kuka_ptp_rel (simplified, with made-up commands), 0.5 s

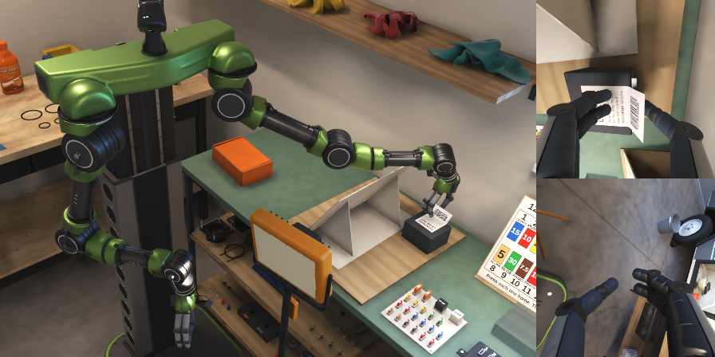R joints -28 -23 122 4 -91 75, 366 -152 -27, 51 -38 -77, 46 -64 62, 19, tips 0 -19 145, 12 18 147, -12 18 146. L joints 50 57 36 -17 -66 -147, 526 781 113, -3 -14 -99, 18 97 -14, 37, tips 0 27 145, 12 -27 146, -12 -27 146. Torso joints 673. Base. Camera 1261 -671 1315, -60 54 -59, 64 77 5

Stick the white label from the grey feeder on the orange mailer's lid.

R: GRIP(20.2)
L: PTP_REL {A1 -0.42, A2 0.94, A3 -1.43, A4 -2.83, A5 -0.85, A6 5.48}
L: GRIP(20.8)
L: SET_thumb({thumb_x 0.0, thumb_y -6.8, thumb_z 0.0})
L: SET_index({index_x 0.0, index_y 5.8, index_z 0.0})
L: SET_middle({middle_x 0.0, middle_y 7.3, middle_z 0.0})
